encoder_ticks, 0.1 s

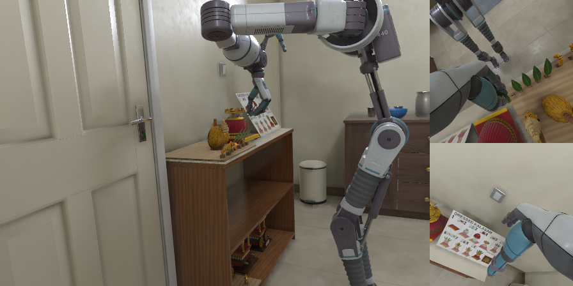R joints 95 88 -52 117 85 -83 29, 549 -487 1335, 0 0 -100, 100 0 0, 119, tips 21 -14 152, 30 130 154, 6 130 155. L joints 108 35 -108 127 85 -76 -87, 493 52 999, 57 1 -82, 82 1 57, 0, tips 22 -47 153, 33 -67 154, 10 -65 155. Torso joints 534. Base. Camera -133 1552 1119, 48 -86 -16, -87 -48 -6
3123,3051,1462,3382,3013,1104,2376,119,21,-14,152,30,130,154,6,130,155,3281,2443,819,3490,3017,1188,1055,0,22,-47,153,33,-67,154,10,-65,155,534,0,0,2048

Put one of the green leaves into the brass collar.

3124,3052,1462,3382,3014,1105,2376,119,21,-14,152,30,130,154,6,130,155,3281,2438,822,3485,3022,1186,1068,0,22,-53,151,33,-65,154,9,-62,153,534,0,0,2048
